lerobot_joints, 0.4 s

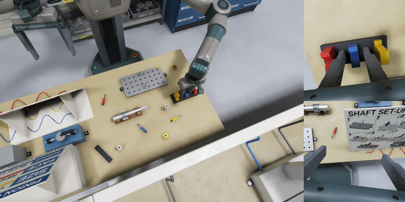R joints 121 59 -80 133 -67 105 -91, 427 -295 352, 24 -6 -97, -23 -97 0, 128. L joints 81 38 -87 88 -97 87 -132, 668 241 35, 0 0 -100, -3 -100 0, 42. Torso joints 653. Camera 960 -148 942, -32 20 -93, 40 92 6
{"right_j1.pos": 120.9, "right_j2.pos": 59.1, "right_j3.pos": -79.8, "right_j4.pos": 132.5, "right_j5.pos": -67.1, "right_j6.pos": 105.1, "right_j7.pos": -90.8, "right_grip.pos": 100, "left_j1.pos": 81.4, "left_j2.pos": 38.1, "left_j3.pos": -87.2, "left_j4.pos": 88.1, "left_j5.pos": -96.7, "left_j6.pos": 87.2, "left_j7.pos": -132.0, "left_grip.pos": 33, "t1.pos": 652.7}

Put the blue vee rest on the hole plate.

{"right_j1.pos": 120.9, "right_j2.pos": 59.1, "right_j3.pos": -79.8, "right_j4.pos": 132.5, "right_j5.pos": -67.2, "right_j6.pos": 105.1, "right_j7.pos": -90.8, "right_grip.pos": 100, "left_j1.pos": 81.4, "left_j2.pos": 38.0, "left_j3.pos": -87.2, "left_j4.pos": 88.1, "left_j5.pos": -96.8, "left_j6.pos": 87.2, "left_j7.pos": -131.9, "left_grip.pos": 1, "t1.pos": 652.7}
